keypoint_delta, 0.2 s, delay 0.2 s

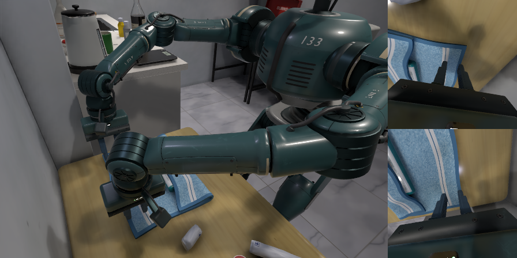R -215 435 488, 4 100 -5, -87 0 -50, 26. L -113 440 309, -11 97 23, -87 1 -50, 26. Base. Camera 475, 2 57 82, 100 -4 0

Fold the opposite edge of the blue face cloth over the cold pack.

R497500498499500499499500499 L496499499499500498499500498 B500500500
